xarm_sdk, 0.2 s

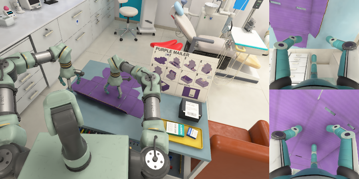R 613 -57 17, -1 0 -100, -91 41 1, 76, tips 0 -46 146, 40 23 146, -40 23 146. L 584 210 85, 0 0 -100, -96 -27 0, 75, tips 0 46 147, 39 -23 147, -39 -23 147. Base. Camera -175 -110 809, 72 -7 -69, -1 -100 9
right.set_servo_cartesian([612.9, -56.6, 17.2, 179.6, 0.1, -114.4])
right.set_gripper_position(455)
right.move_thumb(0.0, -46.1, 146.5)
right.move_index(40.1, 22.7, 146.3)
right.move_middle(-40.0, 22.7, 146.3)
left.set_servo_cartesian([583.8, 210.2, 84.6, 179.9, -0.3, -74.3])
left.set_gripper_position(450)
left.move_thumb(0.0, 45.5, 146.5)
left.move_index(39.3, -23.1, 146.8)
left.move_middle(-39.3, -23.1, 146.7)
base.move(0.0, 0.0, 0.0)

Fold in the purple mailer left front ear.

right.set_servo_cartesian([612.5, -57.0, -0.9, 180.0, 0.1, -114.4])
right.set_gripper_position(540)
right.move_thumb(0.0, -46.1, 146.8)
right.move_index(48.1, 27.6, 148.4)
right.move_middle(-50.1, 25.7, 147.6)
left.set_servo_cartesian([600.3, 202.5, 45.2, 179.8, -0.2, -74.3])
left.set_gripper_position(451)
left.move_thumb(0.0, 45.5, 146.4)
left.move_index(39.6, -23.4, 146.8)
left.move_middle(-39.6, -23.4, 146.8)
base.move(0.0, -0.1, 0.0)
